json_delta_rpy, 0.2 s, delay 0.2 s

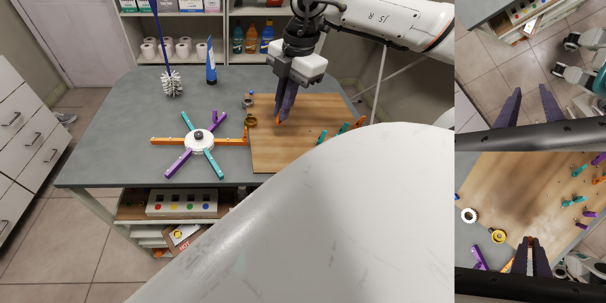R 344 -444 105, 0 0 -100, -98 19 0, 10. L 359 180 177, 0 0 -100, -88 -48 0, 40. Base. Head -42 50. Camera 127 -52 456, 47 -43 -77, -67 -74 0

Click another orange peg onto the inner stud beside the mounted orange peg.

{"right": {"position": {"x": 25.6, "y": 36.1, "z": 8.9}, "rotation": {"roll": 0.1, "pitch": 0.0, "yaw": -10.2}, "grip": 0.00}}
